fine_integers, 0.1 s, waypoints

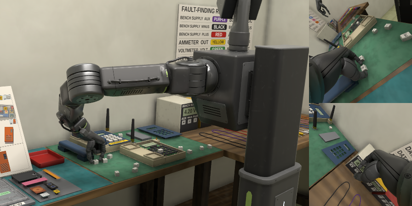R 428 -280 168, 1 0 -100, 98 18 1, 8, tips 13 25 104, 13 55 105, 5 36 62, -8 34 55, -18 32 50. L 410 296 16, 0 0 -100, 4 100 0, 14, tips 13 -21 104, 13 -58 105, 5 -37 62, -8 -33 55, -18 -33 50. Base. Camera -717 1120 526, 70 -68 -21, -69 -72 5
42776,-27951,16826,20113,24035,37,830,1289,2459,10420,1288,5475,10547,521,3622,6184,-798,3412,5502,-1796,3229,4959,41003,29562,1650,629,31408,-49,1370,1279,-2121,10443,1267,-5846,10493,490,-3655,6195,-848,-3342,5543,-1782,-3263,5000,0,0,0

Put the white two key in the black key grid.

42820,-27972,16783,19983,24197,89,802,1311,2530,10423,1289,5358,10547,512,3630,6203,-799,3424,5410,-1756,3229,4894,41039,29614,1557,569,31392,-41,807,1264,-2477,10441,1249,-5549,10492,531,-3665,6200,-857,-3359,5572,-1740,-3272,4972,9,-8,0
